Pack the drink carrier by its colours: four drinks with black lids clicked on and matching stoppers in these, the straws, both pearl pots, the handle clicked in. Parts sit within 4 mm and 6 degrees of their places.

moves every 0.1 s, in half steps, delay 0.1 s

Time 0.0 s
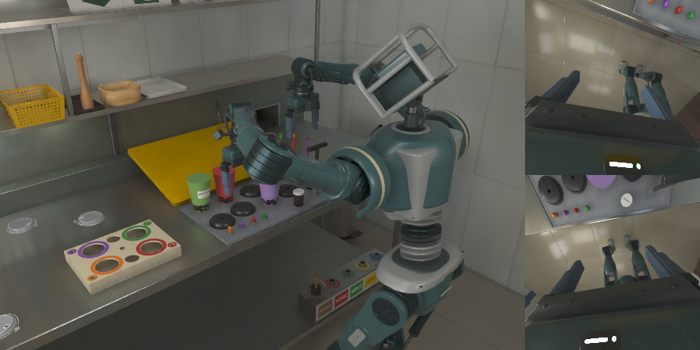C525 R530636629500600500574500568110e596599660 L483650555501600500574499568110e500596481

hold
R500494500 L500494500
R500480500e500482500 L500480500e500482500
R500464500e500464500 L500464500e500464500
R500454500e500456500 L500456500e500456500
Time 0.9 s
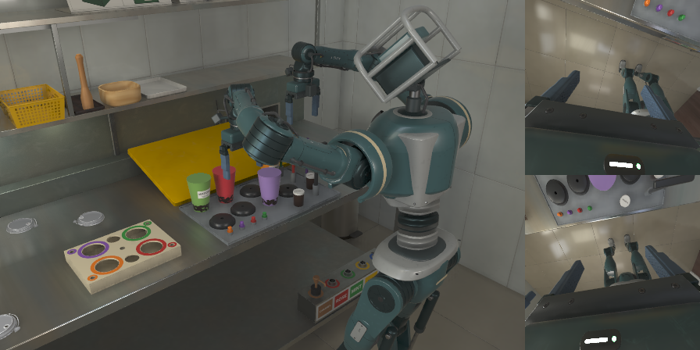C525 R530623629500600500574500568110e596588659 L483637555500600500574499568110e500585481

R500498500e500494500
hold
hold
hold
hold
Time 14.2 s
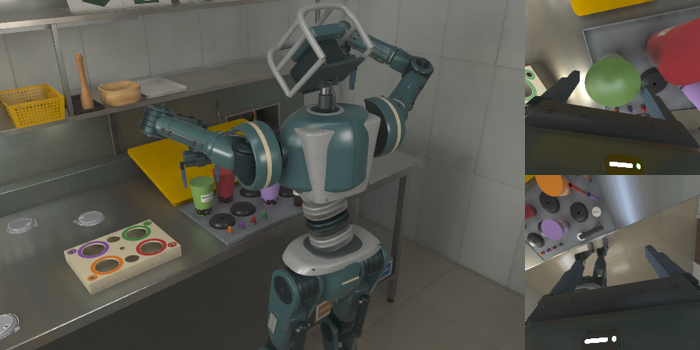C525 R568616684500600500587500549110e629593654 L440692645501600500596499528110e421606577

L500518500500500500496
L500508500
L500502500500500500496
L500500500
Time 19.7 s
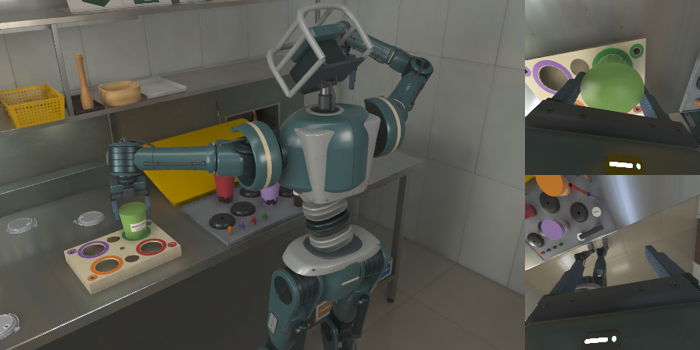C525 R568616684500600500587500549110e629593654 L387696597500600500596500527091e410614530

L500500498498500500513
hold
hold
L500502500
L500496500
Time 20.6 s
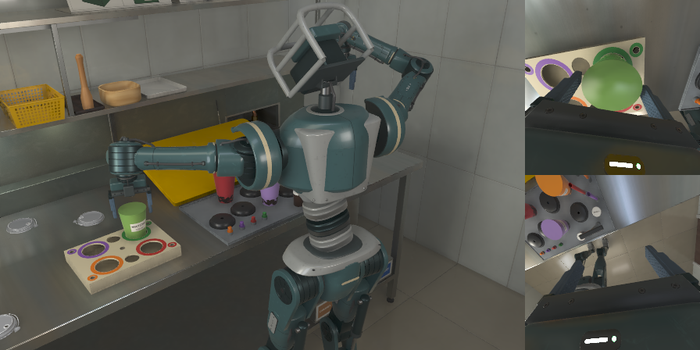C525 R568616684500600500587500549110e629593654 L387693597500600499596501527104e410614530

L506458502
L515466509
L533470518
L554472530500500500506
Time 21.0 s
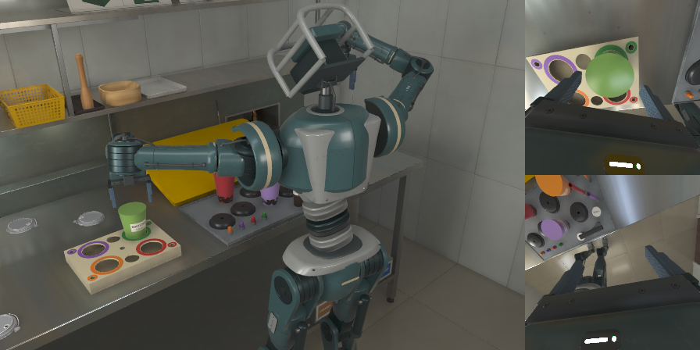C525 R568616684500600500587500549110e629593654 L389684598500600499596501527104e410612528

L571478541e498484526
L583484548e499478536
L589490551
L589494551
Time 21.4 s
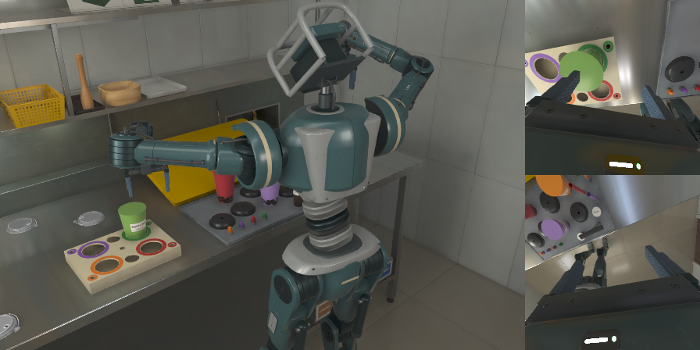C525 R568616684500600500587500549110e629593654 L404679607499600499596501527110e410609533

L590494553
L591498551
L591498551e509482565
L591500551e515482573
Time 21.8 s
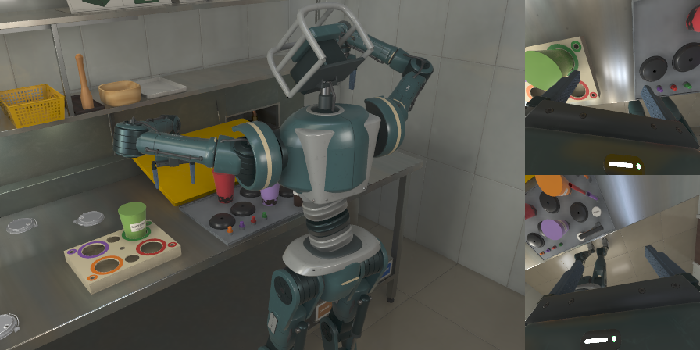C525 R568616684500600500587500549110e629593654 L424678618499600499596501528110e411606546

L590502553e519486576
L588504553e524490578
L588502553
L590502553
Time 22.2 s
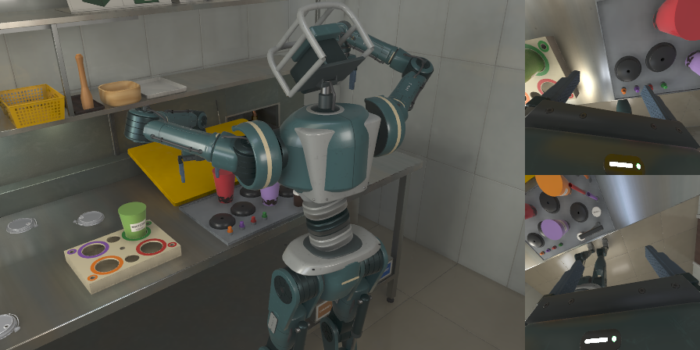C525 R568616684500600500587500549110e629593654 L444678630500600499596501528110e415603563

L590504553
L589504551e545500575
L589504551e553494574
L590504553
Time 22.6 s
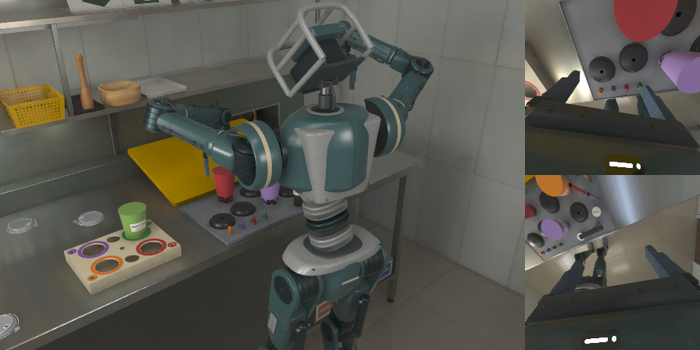C525 R568616684500600500587500549110e629593654 L464679641500600499596501528110e424603581

L588506553502500500500
L588506553
L587506550
L575504544e565508549
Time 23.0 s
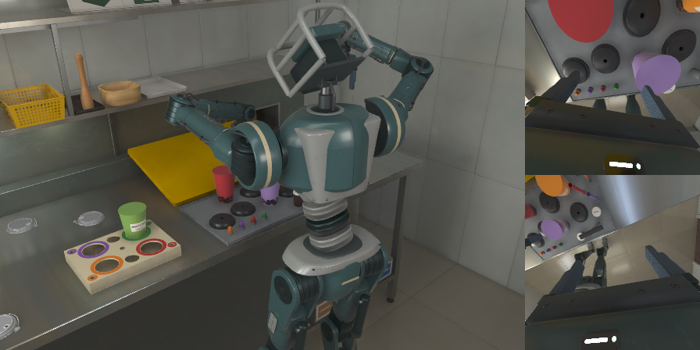C525 R568616684500600500587500549110e629593654 L484680653500600499596500528110e438604597

L563504537e557504538
L546502527
L529500518
L515500509
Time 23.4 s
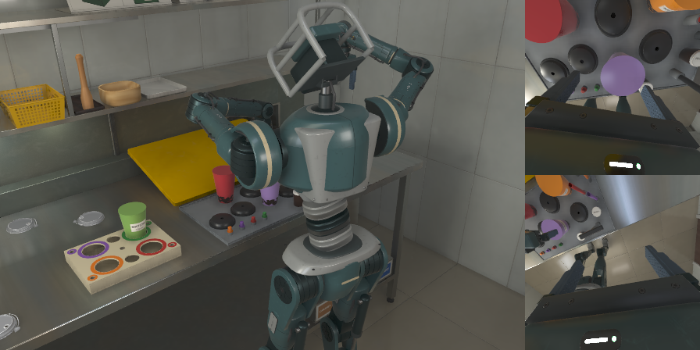C525 R569616684500600500587500549110e629593654 L499681661500600500596500528110e451606606

hold
hold
hold
hold
hold
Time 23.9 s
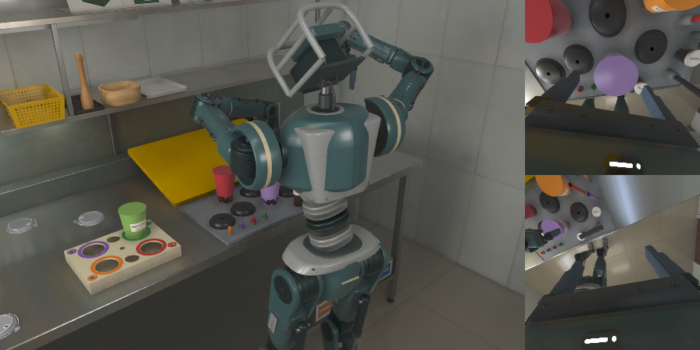C525 R569616684500600500587500549110e629593654 L501681662500600500596500528110e452606607

hold
hold
L498500500
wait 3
L504508500
L508520499
L510536499
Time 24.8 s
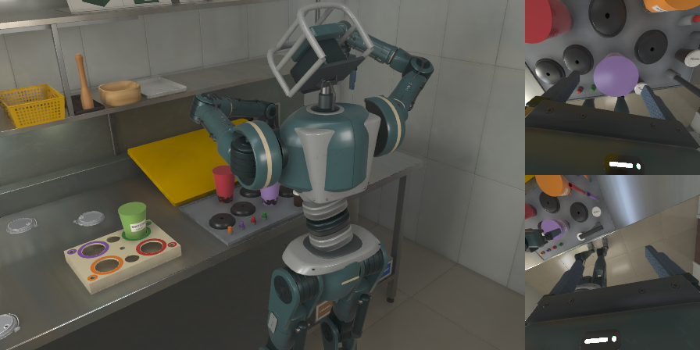C525 R568616684500600500587500549110e629593654 L501682662500600500596500528110e452607607

L510546499
L508550499
L502546500500500500496
L500532500
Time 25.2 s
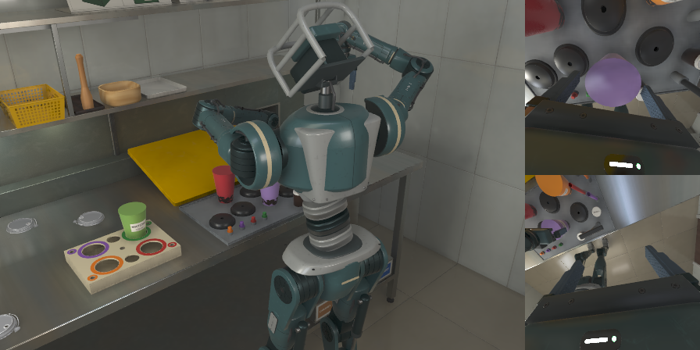C525 R569616684500600500587500549110e629593654 L503692662500600500596500527110e454612608

L500518500500500500496e506502502
L500510500500500500496e502500500
hold
L500500500500500500496
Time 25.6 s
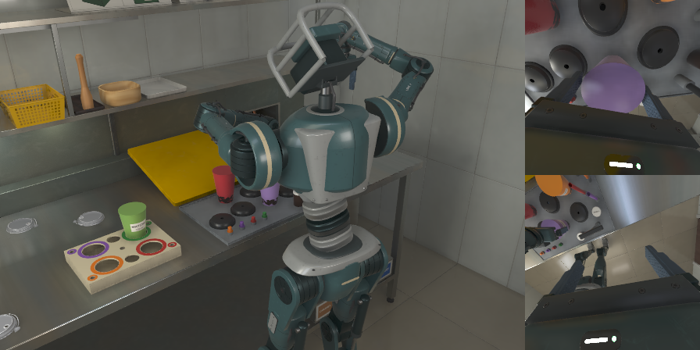C525 R569616684500600500587500549110e629593654 L503696662500600500596500528102e455615609

hold
L500500500500500500496
hold
L500500500500500500496
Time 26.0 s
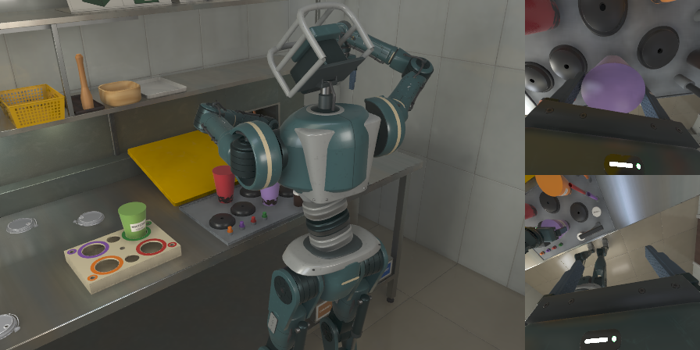C525 R568616684500600500587500549110e629593654 L503696662500600500596500528093e455615609

hold
L500500500500500500496
L500498500
L498490500500500500496
L498480498
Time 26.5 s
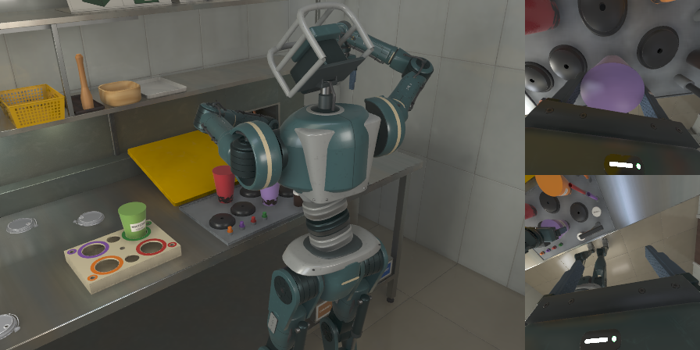C525 R568616684500600500587500549110e629593654 L503696662500600500596500528091e455615609

L492468495500500498505
L483460489
L463450479
L448448468e448458464
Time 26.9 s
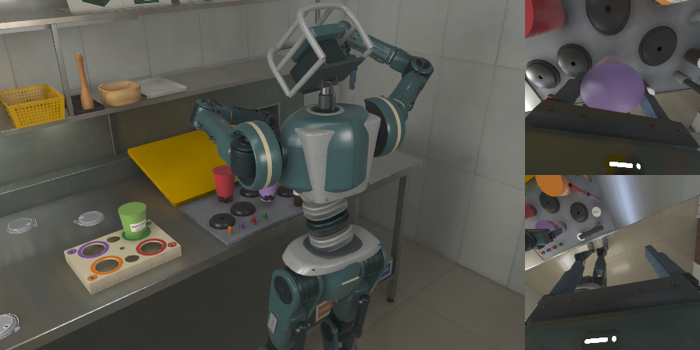C525 R569616684500600500587500549110e629593654 L500689660501600500596499527091e452612607

L433448459e439456453
L425450452e434462443
L421452450e434468437
L419454450500500502500e439476433
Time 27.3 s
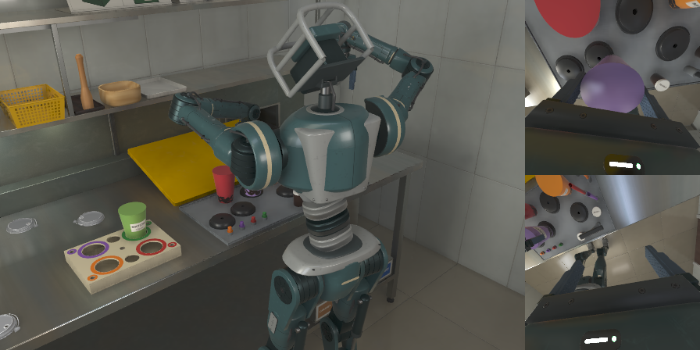C525 R568616684500600500587500549110e629593654 L484679651501600500596499528091e438603597

L417458450e441480428
L416460448e446480422
L418462448e452484420
L418464448e456490419
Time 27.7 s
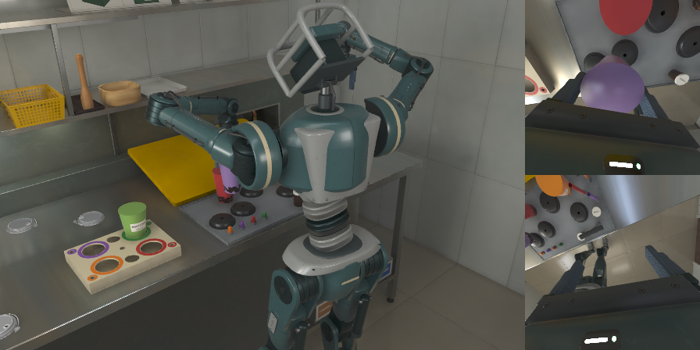C525 R568616684500600500587500549110e629593654 L466670640500600500596500528091e425598581

L416466448e462492417
L414468448e466498415
L414470448e472502416
L414472448e478506418
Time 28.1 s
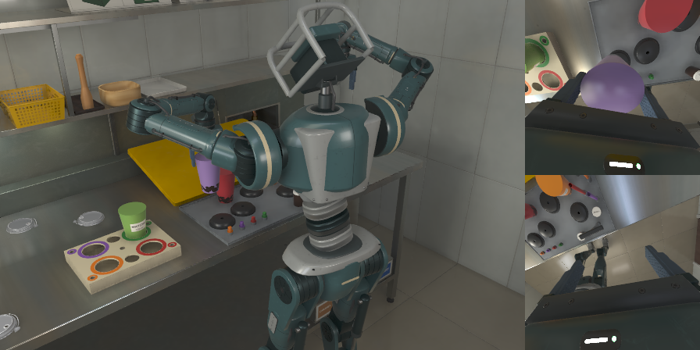C525 R568616684500600500587500549110e629593654 L447663628500600500596500528091e416597562

L416474448e482512422
L414474448500500500500e487512427
L414478448e491514427
L414480448e495518435
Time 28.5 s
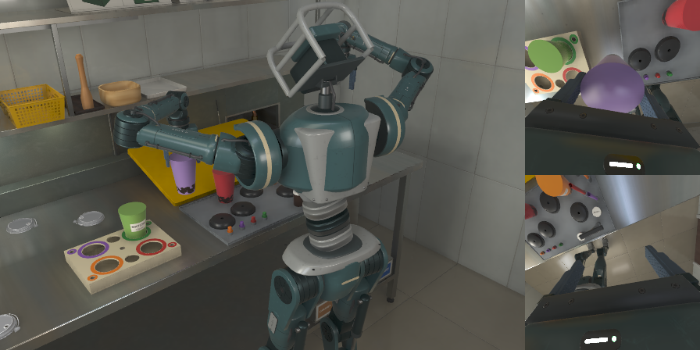C525 R568616684500600500587500549110e629593654 L427658616500600500596500528091e412599544

L412482447e498516440
L412484447
L414488448
L412490447
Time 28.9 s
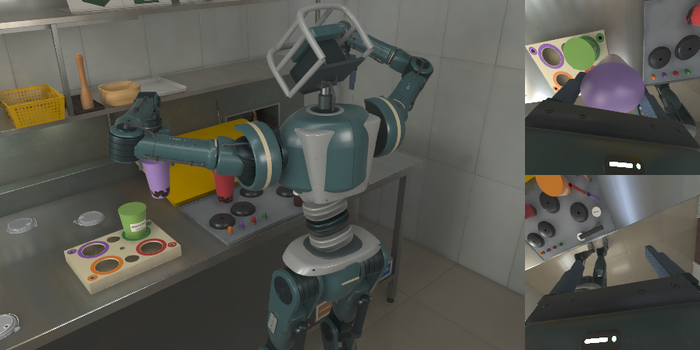C525 R568616684500600500587500549110e629593654 L408655604500600500596500528091e411603530

L412494447
L412498447
L412504447e504508476
L412512447e503506482
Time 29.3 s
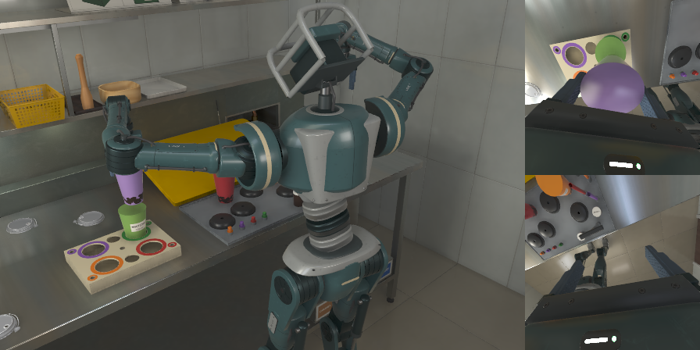C525 R568616684500600500587500549110e629593654 L388654592500600499596500528091e412608522

L413520450e503510486
L417530450500500502500e500510494
L425542456
L435550463
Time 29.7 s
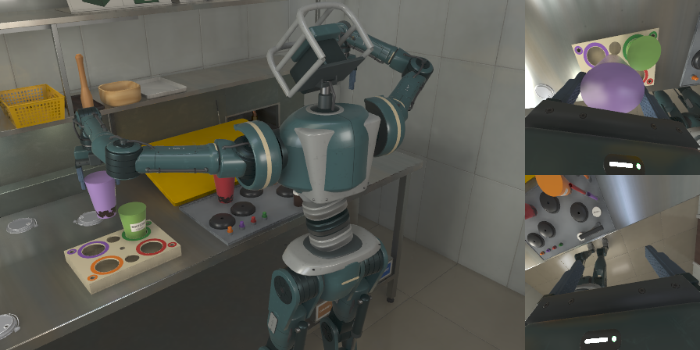C525 R568616684500600500587500549110e629593654 L369660581500600499596501528091e412610519

L450552472
L467546482
L483532491
L490518495
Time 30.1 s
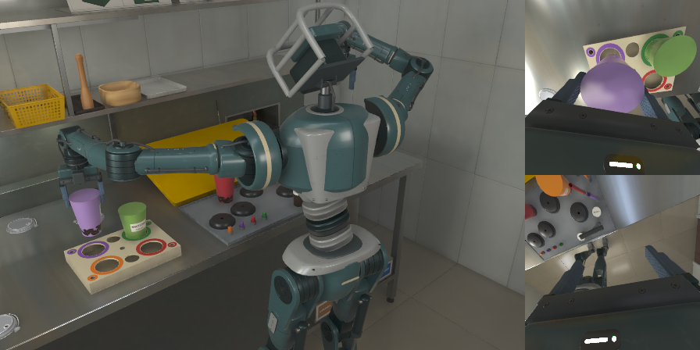C525 R568616684500600500587500549110e629593654 L359672574499600499596501528091e412612520

L496506500
hold
hold
hold
hold
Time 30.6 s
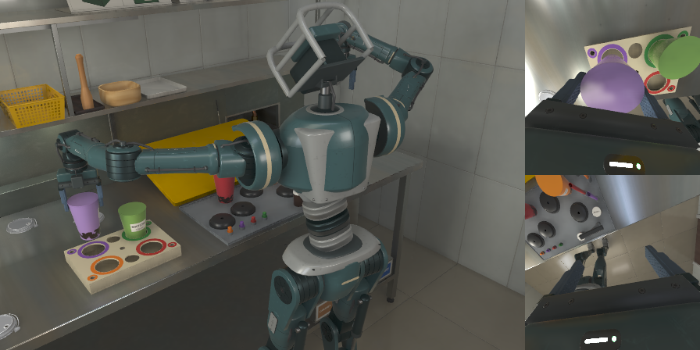C525 R568616684500600500587500549110e629593654 L358674574499600499596501527091e412613521

hold
hold
L502496500
hold
L502496500
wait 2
L500504500
L500518500
L500538498
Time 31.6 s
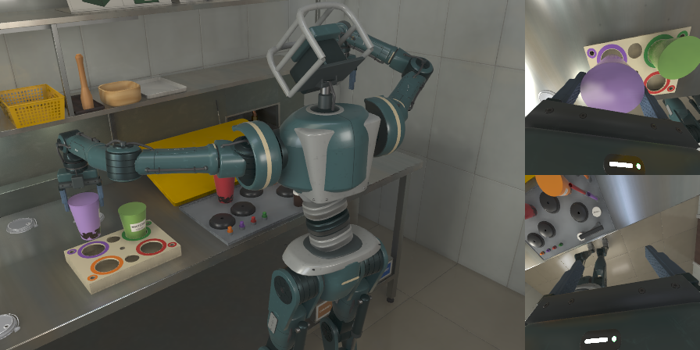C525 R568616684500600500587500549110e629593654 L358675574499600499596501527091e412613521

L498552498
L498556498
L500552500
L500546500e499504512
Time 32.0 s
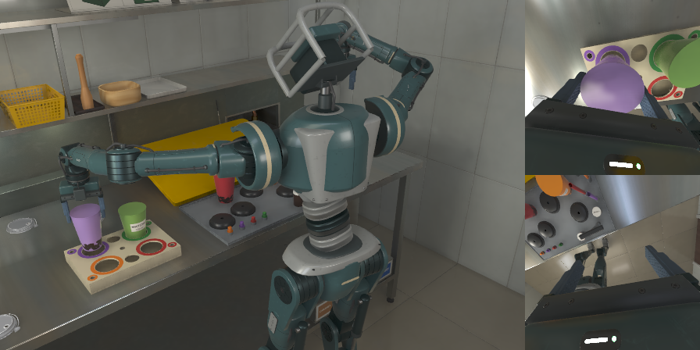C525 R568616684500600500587500549110e629593654 L358686574499600499596501527091e411615522

L500538500e497502514
L500526500
L500516498
L500504500
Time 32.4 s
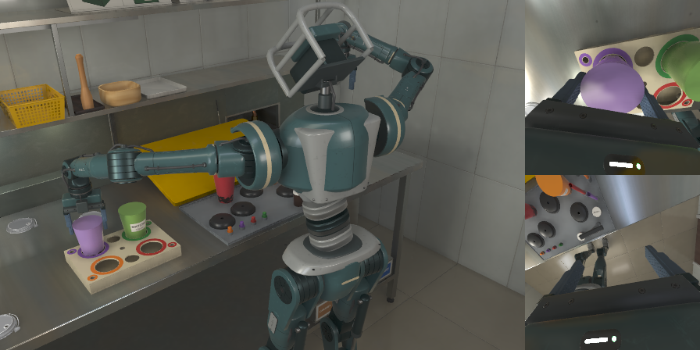C525 R568616684500600500587500549110e629593654 L358696574499600499596501527091e411617525

hold
hold
L502500500500500500513
hold
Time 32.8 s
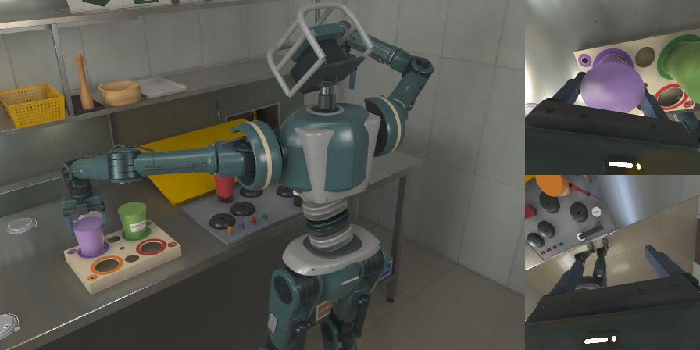C525 R568616684500600500587500549110e629593654 L358696574499600499596501527091e411617526

hold
hold
hold
L500492498
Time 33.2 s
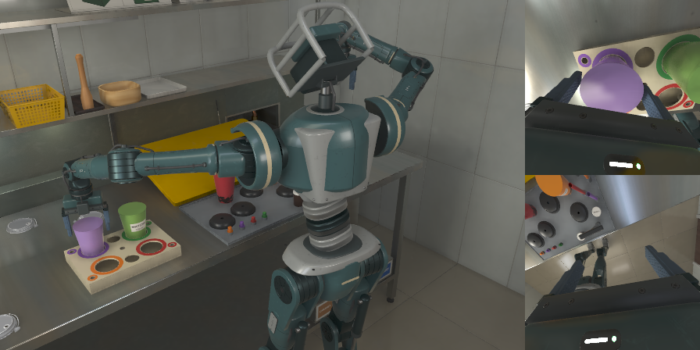C525 R568616684500600500587500549110e629593654 L358696574499600499596501527104e411617525

L500480498
L500462500
L502450502
L504452504
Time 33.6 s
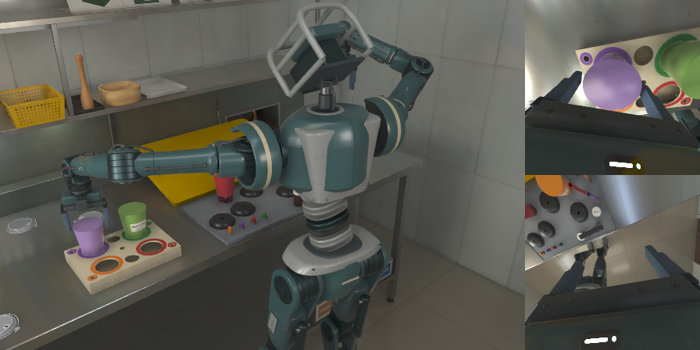C525 R568616684500600500587500549110e629593654 L358692574499600499596501527104e411616524

L509462509
L524470522
L543472539500500500506
L560476557
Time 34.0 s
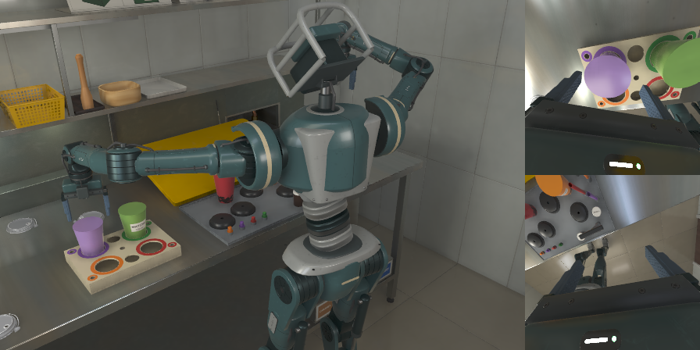C525 R568616684500600500587500549110e629593654 L361683576499600499596501527104e411614522

L573482568e497486518
L579488574e496482526
L579490574e496482534
L579494574e495488540
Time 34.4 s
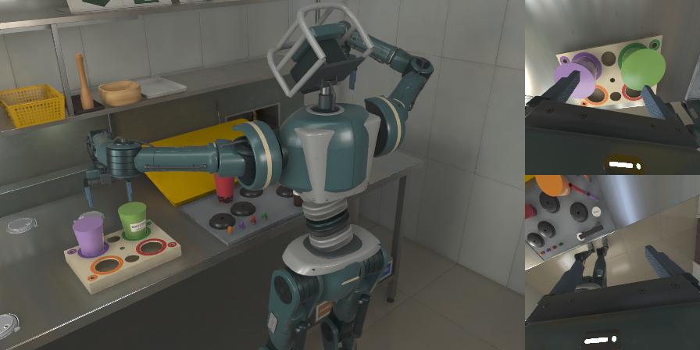C525 R569616684500600500587500549110e629593654 L376678591498600499596502528110e411612525

L579496574e497486546
L581498574500500498500
L581498576
L579500576
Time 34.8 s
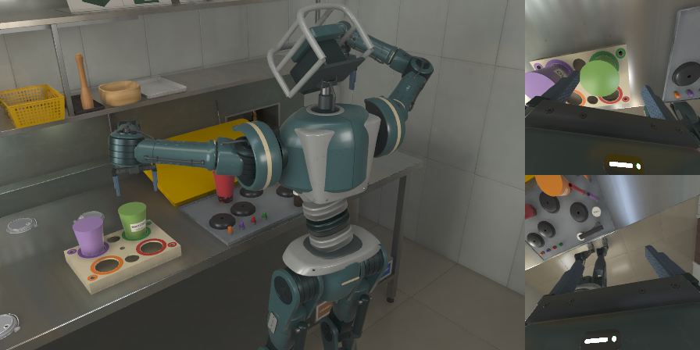C525 R568616684500600500587500549110e629593654 L394677607499600499596501528110e410608535

L579502576
L579502574
L581502574e514486577
L581502576e520486580
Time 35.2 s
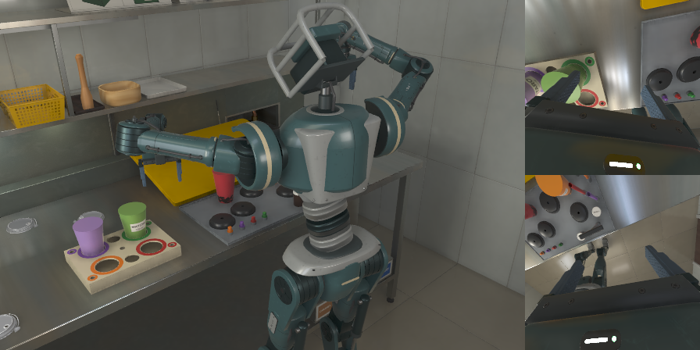C525 R568616684500600500587500549110e629593654 L411678624499600499596501528110e411607550

L577502574e524494580
L579504574e530496580
L579502576
L577504574
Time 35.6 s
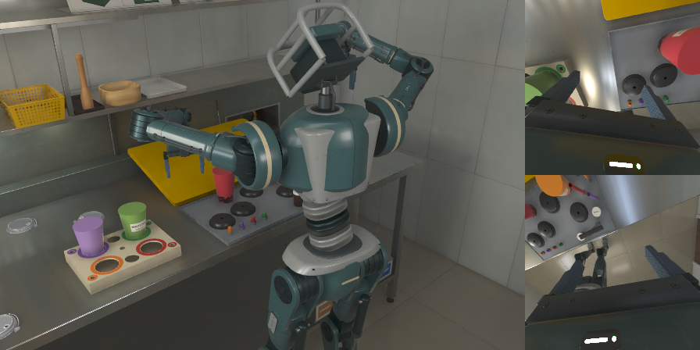C525 R568616684500600500587500549110e629593654 L429679641499600500596501528110e417604569

L579504574
L579506574e553508576
L573506572e557506570
L562504561e552510558
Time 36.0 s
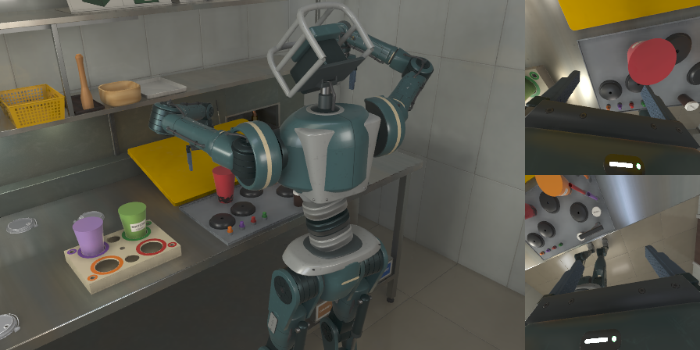C525 R568616684500600500587500549110e629593654 L447680657500600499596501528110e427606587

L551502548e545510545
L534500533e534506533
L521500520
L509500509502500498500
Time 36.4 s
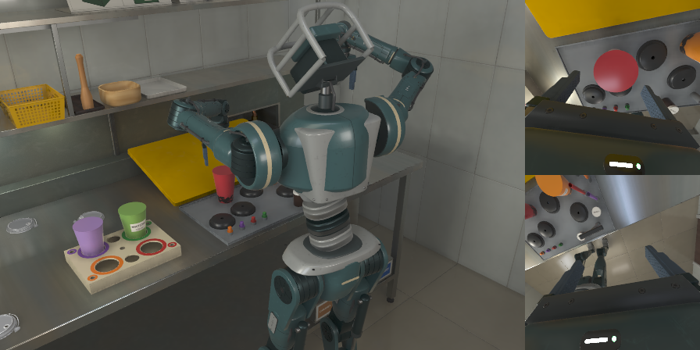C525 R569616684500600500587500549110e629593654 L459680668499600500596501528110e438608597

hold
hold
hold
hold
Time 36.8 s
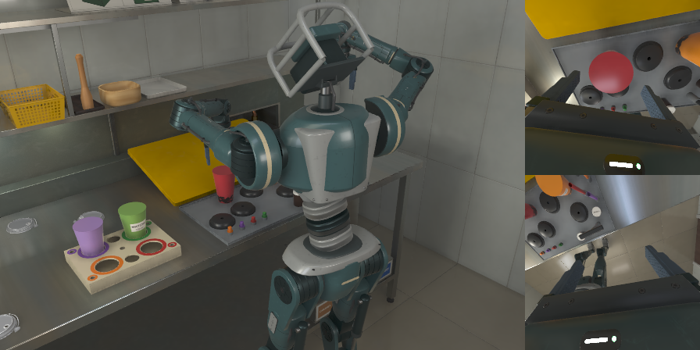C525 R568616684500600500587500549110e629593654 L460680669500600500596500528110e438608598

L498510500
L496520500
L496538500498500500500
L496550500
L498554498
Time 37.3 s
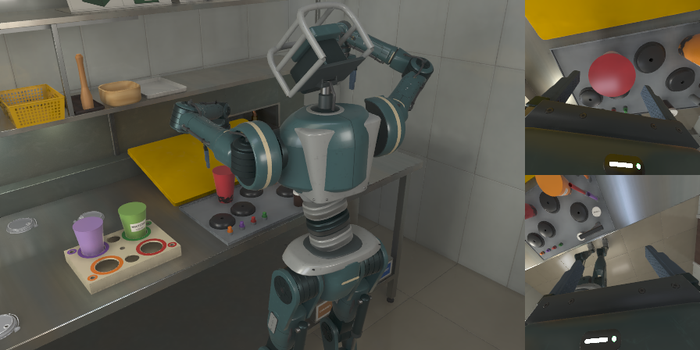C525 R568616684500600500587500549110e629593654 L459685669500600500596500528110e438611599

L500548498500500502496
L500532500
L500520500500500500496e506502504
L500510500500500500496e504496502
